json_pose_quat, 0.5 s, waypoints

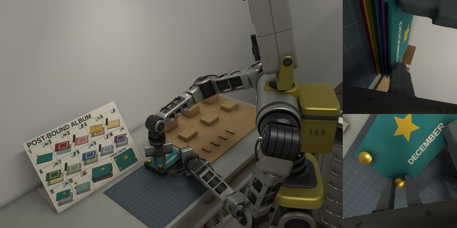R 487 -70 52, 0 0 -100, -92 -38 0, 20. L 424 -166 47, 55 -79 -28, 16 -23 96, 0. Base. Camera 134 1005 973, 22 -83 -51, -97 -21 -8
{"right": {"position": [0.487, -0.070, 0.052], "rotation": [0.000, 0.832, -0.555, -0.002], "gripper": 0.020}, "left": {"position": [0.424, -0.166, 0.047], "rotation": [0.572, 0.764, 0.239, 0.179], "gripper": 0.000}, "base": [0.000, 0.000, 0.000]}

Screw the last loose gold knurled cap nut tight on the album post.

{"right": {"position": [0.488, -0.071, 0.052], "rotation": [0.001, 0.423, -0.906, 0.000], "gripper": 0.011}, "left": {"position": [0.424, -0.165, 0.044], "rotation": [0.568, 0.767, 0.240, 0.178]}}
